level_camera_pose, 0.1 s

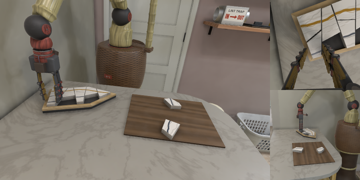R -332 373 576, -1 100 0, 100 1 1, 48. Base. Camera 432, 4 48 88, 100 -9 0
R417593394499600500600501501048 B500500500

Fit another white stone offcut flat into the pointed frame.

R419589394499600500600501502065
